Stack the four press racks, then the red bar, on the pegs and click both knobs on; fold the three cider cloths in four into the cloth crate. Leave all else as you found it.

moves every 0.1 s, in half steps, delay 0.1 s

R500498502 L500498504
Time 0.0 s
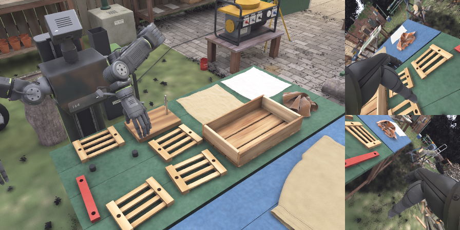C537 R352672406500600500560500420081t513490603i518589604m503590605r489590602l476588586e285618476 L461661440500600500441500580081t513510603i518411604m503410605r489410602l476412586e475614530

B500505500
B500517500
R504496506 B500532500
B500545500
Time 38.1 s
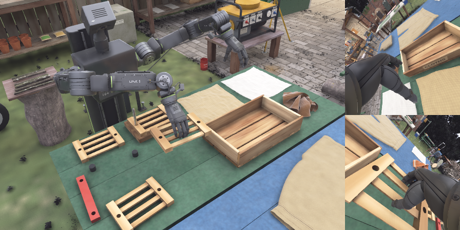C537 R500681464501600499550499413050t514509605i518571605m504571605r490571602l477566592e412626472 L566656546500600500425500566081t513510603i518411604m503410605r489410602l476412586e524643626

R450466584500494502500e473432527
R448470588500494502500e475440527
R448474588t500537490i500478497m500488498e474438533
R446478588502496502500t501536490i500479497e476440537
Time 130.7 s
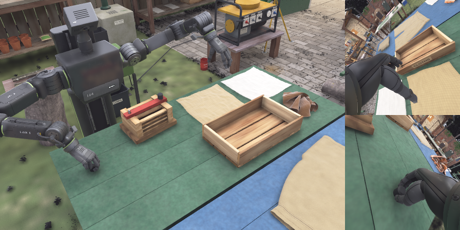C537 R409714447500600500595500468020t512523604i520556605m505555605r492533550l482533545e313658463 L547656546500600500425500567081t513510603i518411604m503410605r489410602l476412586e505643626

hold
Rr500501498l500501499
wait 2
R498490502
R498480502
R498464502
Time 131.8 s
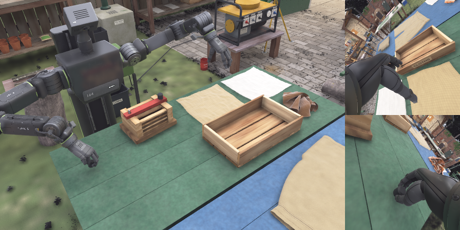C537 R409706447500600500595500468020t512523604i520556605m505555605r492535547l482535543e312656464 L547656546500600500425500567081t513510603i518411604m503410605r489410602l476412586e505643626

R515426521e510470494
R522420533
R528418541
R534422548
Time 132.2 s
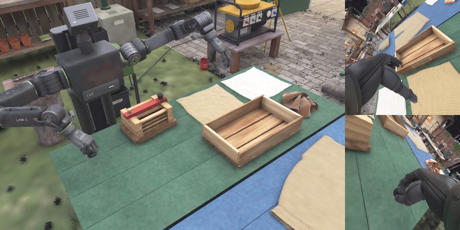C537 R412693451500600500595500468020t512523604i520556605m505555605r492535547l482535543e315651463 L547656546500600500425500567081t513510603i518411604m503410605r489410602l476412586e505643626

R538428552
R539442556
R537454556
R537466560
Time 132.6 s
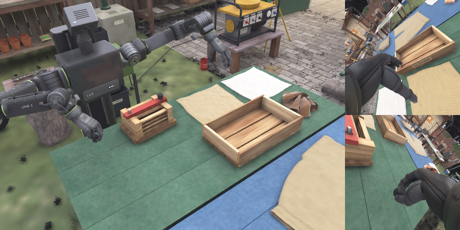C537 R418681460500600500595500468020t512523604i520556605m505555605r492535547l482535543e322645460 L547656546500600500425500567081t513510603i518411604m503410605r489410602l476412586e505643626

R539472562e551462488
R541476568
R543478572
R544480576
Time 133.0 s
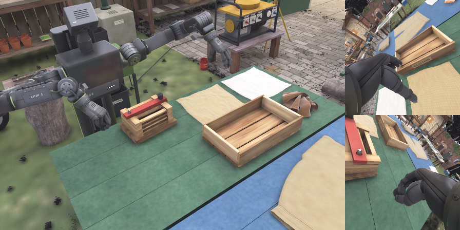C537 R425676470500600500595500468020t512523604i520556605m505555605r492535547l482535543e332639458 L547656546500600500425500567081t513510603i518411604m503410605r489410602l476412586e505643626

R544484578
R544486578
R544488578
R544492576e580464506
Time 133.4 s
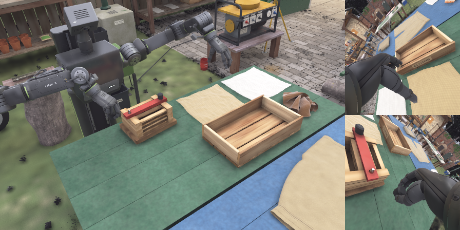C537 R434674484500600500595500468020t512523604i520556605m505555605r492535547l482535543e345633457 L548656546500600500425500567081t513510603i518411604m503410605r489410602l476412586e505643626

R543498572e580466510
R537508564
R531516554
R524520541
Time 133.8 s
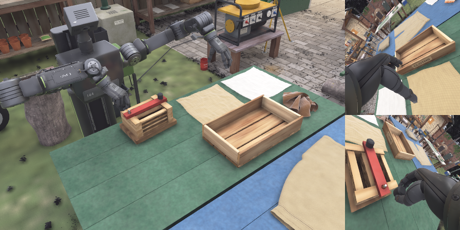C537 R441674496500600500595500468020t512523604i520556605m505555605r492535547l482535543e358628459 L548656546500600500425500567081t513510603i518411604m503410605r489410602l476412586e505643626

R517518529
R509512516
hold
hold
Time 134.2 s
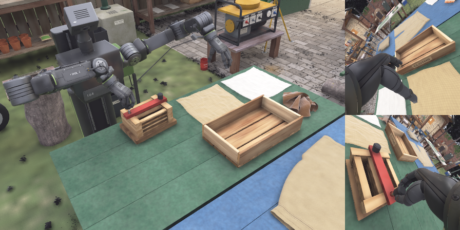C537 R445677501500600500595500468020t512523604i520556605m505555605r492535547l482535543e364628459 L548656546500600500425500567081t513510603i518411604m503410605r489410602l476412586e505643626

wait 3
R498500502
R498506500
R498510500
R498512500
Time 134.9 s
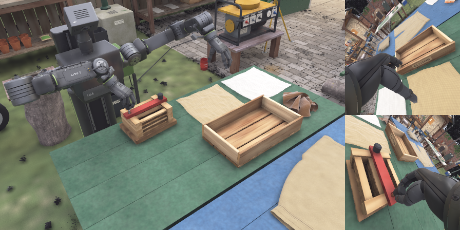C537 R445678501500600500595500468020t512523604i520556605m505555605r492535547l482535543e364628459 L548656546500600500425500567081t513510603i518411604m503410605r489410602l476412586e505643626

R498510500
R498508502
R496508502t501509498r499501500
R496508502
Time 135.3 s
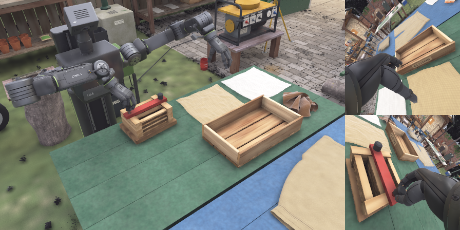C537 R445680501500600500595500468020t512523604i520556605m505555605r492535547l482535543e364629459 L548656546500600500425500567081t513510603i518411604m503410605r489410602l476412586e505643626

R496508500i500496500
R498508500
R498506500
R498506500
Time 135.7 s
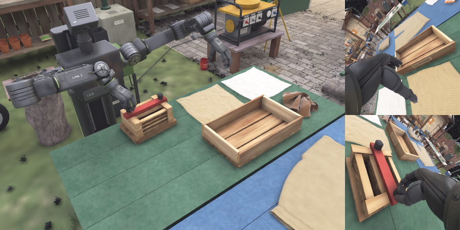C537 R445681501500600500595500468019t513524604i520556606m505555605r491536547l482535543e365630458 L548656546500600500425500567081t513510603i518411604m503410605r489410602l476412586e505643626

R496504500
R496504500
R498504500
R498504500
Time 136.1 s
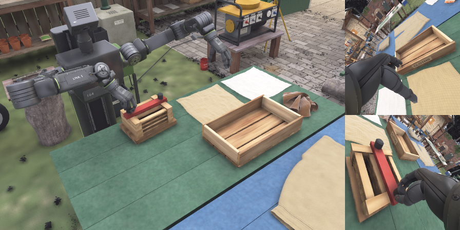C537 R445682501500600500595500468019t513524604i520556606m505555605r491536547l482535543e365630458 L548656546500600500425500567081t513510603i518411604m503410605r489410602l476412586e505643626

R498504502
hold
R496502500
hold
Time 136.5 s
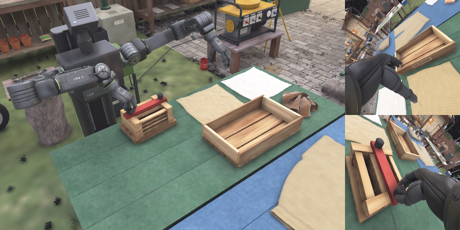C537 R445683501500600500595500468019t513523604i520556606m505555605r491536547l482535543e365631458 L548656546500600500425500567081t513510603i518411604m503410605r489410602l476412586e505643626

hold
hold
Rt500505499i500498499m500498499
Rt501500500i500499500m500499500
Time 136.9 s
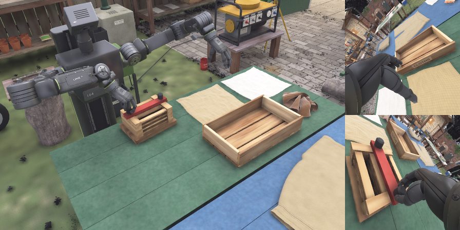C537 R445683501500600500595500468019t513523604i520556606m505555605r491536547l482535543e365631458 L548656546500600500425500567081t513510603i518411604m503410605r489410602l476412586e505643626

Rt500499500i500501500m500501500
Rt500498500i500502500m500502500
R498500502t500498500i500503500m500503500
Rt500497500i500503500m500503500
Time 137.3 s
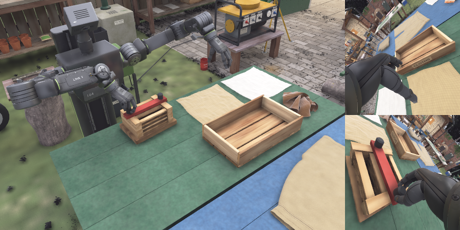C537 R445683501500600500595500468023t513521604i521557605m505557605r491536547l482535543e365631458 L548656546500600500425500567081t513510603i518411604m503410605r489410602l476412586e505643626

Rt500492500i500508500m500508500r500500502l500499503
Rt500493500r500499503l500499502
Ri499505500r500498506l501498505
Rl500500503
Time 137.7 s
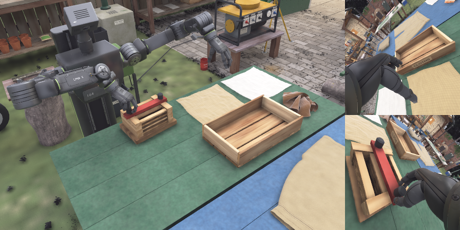C537 R445683501500600500595500468037t513515604i521565606m505564605r491535549l481534545e365631458 L548656546500600500425500567081t513510603i518411604m503410605r489410602l476412586e505643626

Rr500500503
Rr500500502l500500501
Rl500500501
Rr500500502
Rl501500501
hold
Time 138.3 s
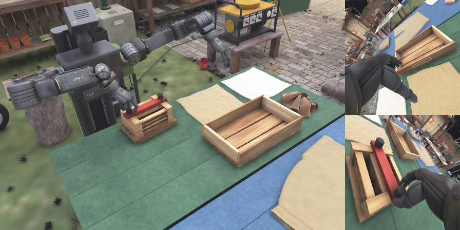C537 R445683501500600500595500468039t513513604i520565606m505565605r491534555l482534549e365631458 L548656546500600500425500567081t513510603i518411604m503410605r489410602l476412586e505643626

hold
R498494500t500499500i500501500m500501500
R498488500t500498500i500502500m500502500l500499501
R496482500
R496476502
R496474502500500498500t500499500e492484506
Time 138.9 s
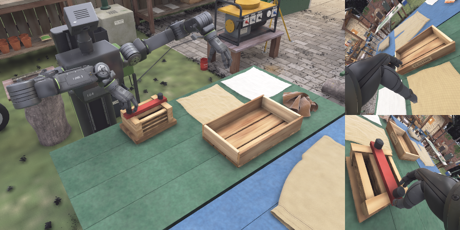C537 R445681501500600500595500468042t513512604i520567606m505567605r491534555l482533550e364630458 L548656546500600500425500567081t513510603i518411604m503410605r489410602l476412586e505643626

R496472500498500494500
R496472502497500486500
R494470502493500480500
R494472502491500476500
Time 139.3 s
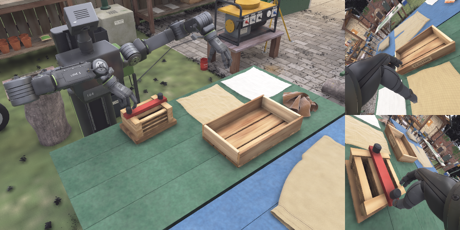C537 R445676501505600499595495468043t513511604i520567606m505567605r491534555l482533550e362628459 L548656546500600500425500567081t513510603i518411604m503410605r489410602l476412586e505643626

R494476502491500478500
R496482500495500482500
R496486500497500486500
hold
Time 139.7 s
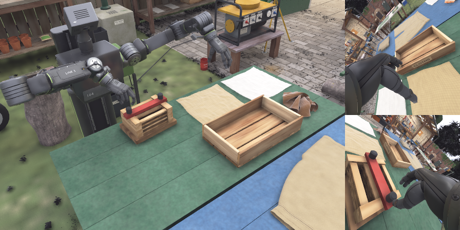C537 R445672501517598494593482469043t513511604i520567606m505567605r491534555l482533550e359628459 L548656546500600500425500567081t513510603i518411604m503410605r489410602l476412586e505643626

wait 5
R496500500
hold
hold
Rt504501500i500504500m500501501
Rt525515499i501513499m500509501r500499506l501500501
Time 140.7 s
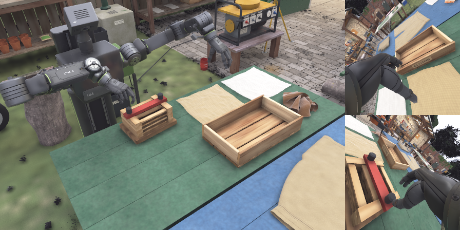C537 R445672501520598494593479469043t513511604i520567606m505567605r491534555l482533550e358628459 L548656546500600500425500567081t513510603i518411604m503410605r489410602l476412586e505643626

Rt542534488i502535490m500527501r499506527l500499511
Rt542552474i502542482m499550488r496539545l494518534
Rt518559462i502538478m498547484r494577529l484553532
Rt492549466i501522483r494578504l483568511
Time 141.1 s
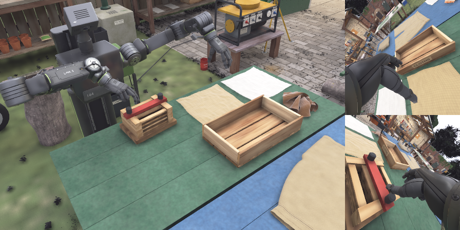C537 R445672501520598494593479469044t560548590i522604595m505604603r489550594l481537573e358628459 L548656546500600500425500567081t513510603i518411604m503410605r489410602l476412586e505643626

Rt489526480i500510491m499512491r498551485l486553491
Rt494508494i499500501m500503497r500518488
Rt500494504i494480517m499483510r501497502l499504496
Rt495482510i492452526m499443513r502464514l501487509
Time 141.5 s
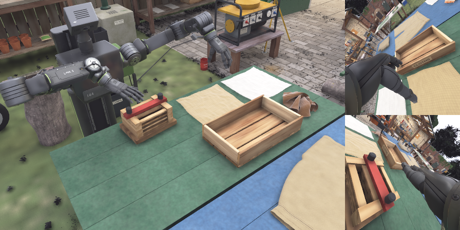C537 R445672501520598494593479469025t551584564i522618584m504624590r485616587l464600575e358628459 L548656546500600500425500567081t513510603i518411604m503410605r489410602l476412586e505643626

Rt484471510i493431519m501418486r505427499l510451509
Rt473463501i498442507m502432463r506427468l516436484
Rt475469494i500466499m503466461r504453459l514449467
Rt482479494l509479469
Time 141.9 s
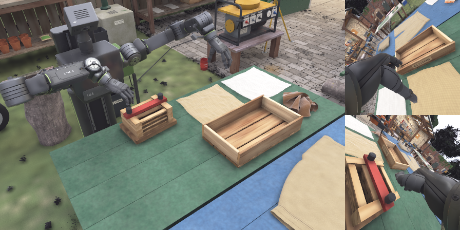C537 R445672501520598494593479469000t532553573i514550607m505539576r491539578l475541576e358628459 L548656546500600500425500567081t513510603i518411604m503410605r489410602l476412586e505643626

Rt492491497m500499493
Rt497497499m500500497r500499494l501500495
R494504500t498498499i500496499r500500495l500500496
R492514502
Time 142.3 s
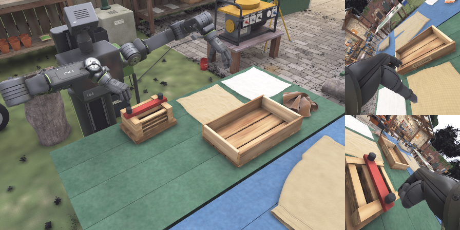C537 R445672501520598494593479469000t519539568i514544606m505537563r491533558l481533552e358628459 L548656546500600500425500567081t513510603i518411604m503410605r489410602l476412586e505643626

R488522501
R486528503
R488524501
hold
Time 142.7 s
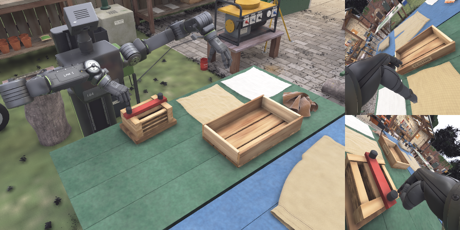C537 R443676501520598494593479469000t518537568i514541605m505537562r491533555l481533550e358630458 L548656546500600500425500567081t513510603i518411604m503410605r489410602l476412586e505643626

hold
hold
hold
R500502500
R502504498
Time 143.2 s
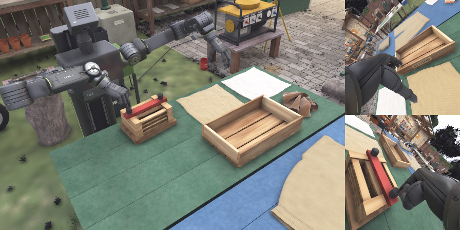C537 R443677501520598494593479469000t518537568i514541605m505537562r491533555l481533550e358631457 L548656546500600500425500567081t513510603i518411604m503410605r489410602l476412586e505643626

R506506496
R504506496
hold
R498504500
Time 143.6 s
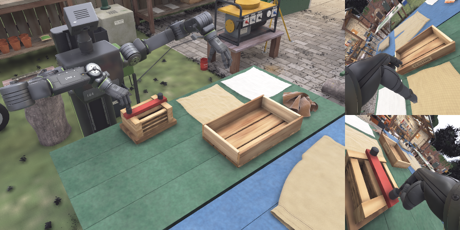C537 R444678500520598494593479469000t518537568i514540605m505537562r491533555l481533550e359632457 L548656546500600500425500567081t513510603i518411604m503410605r489410602l476412586e505643626

hold
R496506500
R496508500
hold
R498510500
R498512500
hold
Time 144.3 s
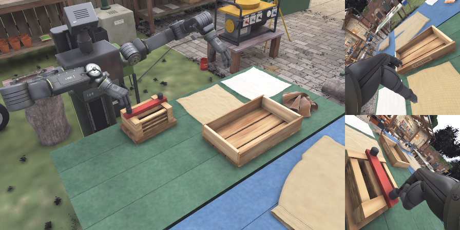C537 R444678500521598494593479469000t518537568i514540605m505537562r491533555l481533550e359632457 L547656546500600500425500567081t513510603i518411604m503410605r489410602l476412586e505643626

R496514500
R496516500
hold
R498518500i500499500e506500500
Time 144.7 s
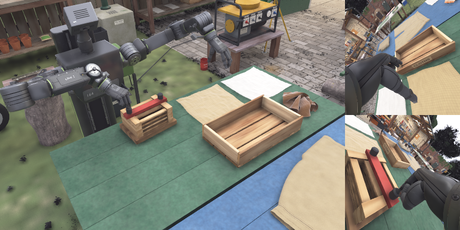C537 R444678501521598494593478469000t518537568i514541605m505537562r491533555l481533550e359632457 L547656546500600500425500567081t513510603i518411604m503410605r489410602l476412586e505643626

R498520500
hold
R496520500
R498522500
R498524500
R496526500i500498499
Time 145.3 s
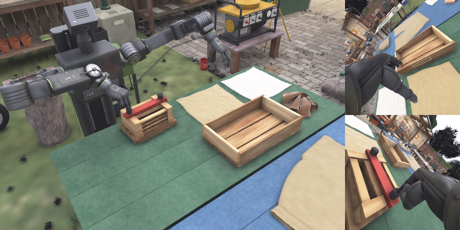C537 R444679501522597493592477469000t518537568i514541605m505537562r491533555l481533550e359631457 L547656546500600500425500567081t513510603i518411604m503410605r489410602l476412586e505643626

hold
R496528500
R498530500i500498499
R498500498500500500500i501496499
R498500498500500502500
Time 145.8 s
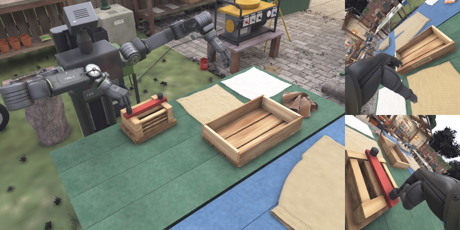C537 R444678501522597493592477469000t518537568i514542605m505537562r491533555l481533550e359632457 L547656546500600500425500567081t513510603i518411604m503410605r489410602l476412586e505643626

hold
hold
hold
L496498502
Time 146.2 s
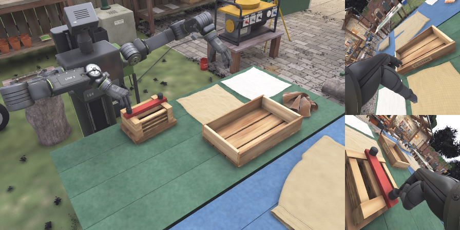C537 R444678500521597493592478469000t518537568i515539604m505537562r491533555l481533550e359631457 L548656546500600500425500567081t513510603i518411604m503410605r489410602l476412586e505643626

R496500502500500502500
R498494502500500504500i500499500
R500484504
R504476506500498502500i499501500
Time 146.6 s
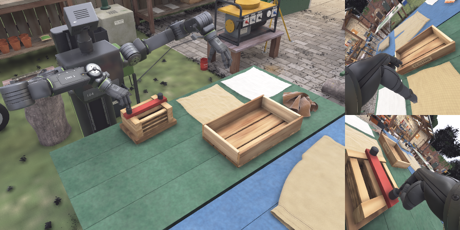C537 R444678500520598493593479469000t518537568i515538604m505537562r491533555l481533550e359630458 L548656546500600500425500567081t513510603i518411604m503410605r489410602l476412586e505643626

R510472508500498502500
R521478517
R533486528500500502500
R550494540e573480522
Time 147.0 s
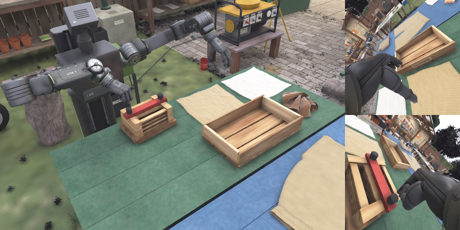C537 R447674503518598493593481470000t518537568i515538604m505537562r491533555l481533550e363627459 L547656546500600500425500567081t513510603i518411604m503410605r489410602l476412586e505643626

R564498553e588470534
R577498564e598458551
R585498568e603462561
R585500568e601476561
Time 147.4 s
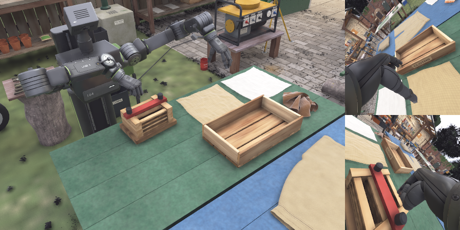C537 R460673513517598493593481470000t518537568i515538604m505537562r491533555l481533550e380621467 L548656546500600500425500567081t513510603i518411604m503410605r489410602l476412586e505643626

R581500566e593492557
R569502555e578500550
R556502545
R541506532
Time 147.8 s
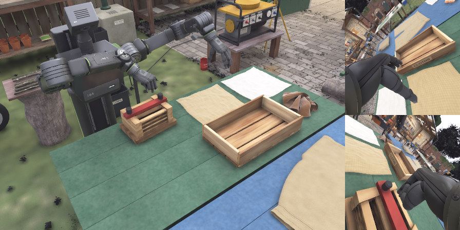C537 R473674523517598493593482469000t518537568i515538604m505537562r491533555l481533550e394620476 L548656546500600500425500567081t513510603i518411604m503410605r489410602l476412586e505643626

R527514523
R515518515
R508516510
R502510504
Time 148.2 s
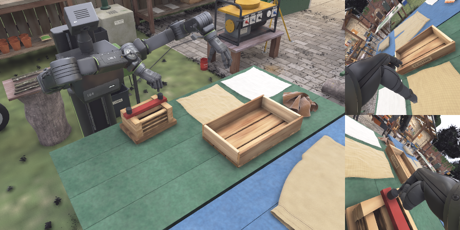C537 R477677526518598493593481469000t518537568i515538604m505537562r491533555l481533550e399622479 L548656546500600500425500567081t513510603i518411604m503410605r489410602l476412586e505643626

R500504502
hold
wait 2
R498502500
R500506498
